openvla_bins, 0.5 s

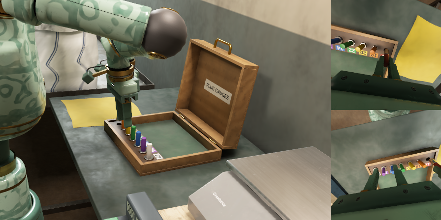R -112 25 1155, 3 90 43, -44 -37 82, 40. L -136 -15 1339, -7 92 39, -44 -38 81, 13. Base. Camera 1426, 7 -92 -39

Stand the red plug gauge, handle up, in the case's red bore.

128 128 128 128 128 128 92 128 129 128 128 128 128 0 128 128 128
